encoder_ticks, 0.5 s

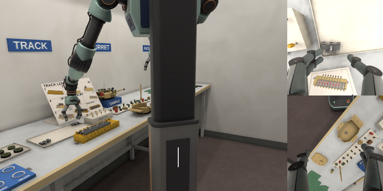R joints 42 -14 69 -11 -112 -85, 608 -126 338, 0 0 -100, 0 100 0, 126, tips 0 -75 146, 12 74 147, -12 74 147. L joints 12 26 56 23 -72 -69, 428 479 54, -4 5 -100, -57 82 7, 62, tips 0 40 146, 12 -39 147, -12 -39 146. Torso joints 945. Base. Camera -902 309 441, 96 -22 -20, -23 -97 -3
2531,1891,2829,1924,778,1085,126,0,-75,146,12,74,147,-12,74,147,2184,2341,2680,2309,1226,1260,62,0,40,146,12,-39,147,-12,-39,146,945,0,0,2048

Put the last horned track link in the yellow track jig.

2531,1891,2830,1923,778,1085,126,0,-75,146,12,74,147,-12,74,147,2210,2329,2597,2302,1283,1234,61,0,40,146,12,-39,146,-12,-38,147,945,0,0,2048
